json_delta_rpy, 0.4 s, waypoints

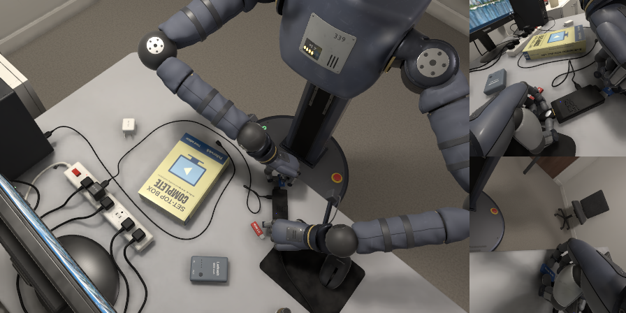R 325 82 1, 21 19 -96, -70 71 -1, 5, tips 17 32 106, 18 60 108, 6 45 63, -10 43 56, -22 41 51. L 438 155 -2, -25 -24 -94, -57 82 -5, 7, tips 18 -30 106, 18 -61 108, 7 -45 63, -10 -42 56, -22 -42 51. Base. Camera 828 216 1028, -41 -25 -88, -62 78 7

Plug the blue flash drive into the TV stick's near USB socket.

{"right": {"position": {"x": -1.6, "y": 3.7, "z": -0.4}, "rotation": {"roll": -0.2, "pitch": -0.2, "yaw": -9.8}, "grip": 0.00, "thumb": {"thumb_x": 0.0, "thumb_y": 3.2, "thumb_z": -2.1}, "index": {"index_x": 1.0, "index_y": -7.2, "index_z": -3.8}, "middle": {"middle_x": 0.0, "middle_y": 0.0, "middle_z": -0.1}, "ring": {"ring_x": -0.1, "ring_y": 0.3, "ring_z": -0.3}, "little": {"little_x": 0.4, "little_y": 0.0, "little_z": 0.2}}, "left": {"position": {"x": -0.1, "y": 0.0, "z": -0.1}, "grip": 0.00, "thumb": {"thumb_x": -0.5, "thumb_y": -2.5, "thumb_z": -2.0}, "index": {"index_x": 0.9, "index_y": 5.4, "index_z": -2.3}, "middle": {"middle_x": 0.0, "middle_y": -0.1, "middle_z": 0.0}, "ring": {"ring_x": 0.3, "ring_y": 0.2, "ring_z": 0.3}, "little": {"little_x": 0.7, "little_y": 0.8, "little_z": 0.4}}, "base": {"forward": -0.2, "left": 0.0, "turn_left": 0.0}}
